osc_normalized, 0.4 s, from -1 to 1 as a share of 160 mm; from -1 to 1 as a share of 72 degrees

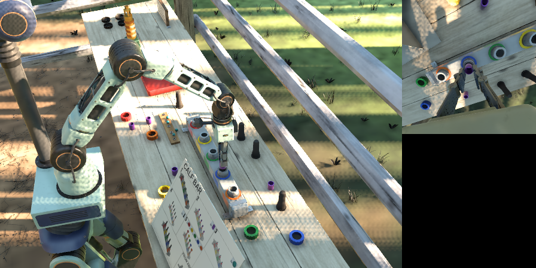R 531 62 139, -1 0 -100, 0 100 0, 23. Base. Camera 291 -1075 1268, 11 75 -65, 98 -19 -5

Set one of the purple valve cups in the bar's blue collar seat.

[0.004, 0.000, -0.064, 0.000, 0.000, 0.000, 0.71, 0.000, 0.000, 0.000]
